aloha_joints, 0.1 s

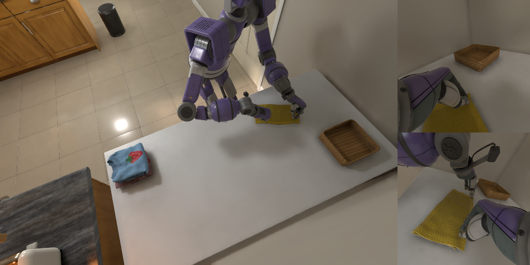R joints 31 53 -38 124 49 -52 17, 368 -115 845, -12 21 -97, 82 57 2, 0, tips 14 42 124, 16 55 126, 6 44 73, -10 40 65. L joints 41 8 -44 100 -17 -81 89, 519 2 843, 27 -32 -91, -80 -60 -3, 0, tips 15 -42 125, 16 -54 126, 6 -43 74, -10 -40 65. Torso joints 468. Base. Camera 565 -756 1833, -37 30 -88, 75 66 -9
[0.714, 0.133, -0.765, 1.739, -0.288, -1.411, 1.557, 0.00, 0.015, -0.042, 0.125, 0.016, -0.054, 0.126, 0.006, -0.043, 0.074, -0.010, -0.040, 0.065, 0.538, 0.920, -0.665, 2.158, 0.848, -0.904, 0.303, 0.00, 0.014, 0.042, 0.124, 0.016, 0.055, 0.126, 0.006, 0.044, 0.073, -0.010, 0.040, 0.065, 0.468, 0.000, 0.000, 0.000]

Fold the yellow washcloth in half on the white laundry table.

[0.714, 0.133, -0.764, 1.738, -0.288, -1.411, 1.557, 0.00, 0.017, -0.059, 0.117, 0.020, -0.035, 0.118, 0.006, -0.043, 0.072, -0.010, -0.041, 0.064, 0.541, 0.919, -0.666, 2.156, 0.852, -0.905, 0.302, 0.00, 0.015, 0.039, 0.124, 0.016, 0.055, 0.126, 0.006, 0.044, 0.074, -0.010, 0.040, 0.066, 0.468, 0.000, 0.000, 0.000]
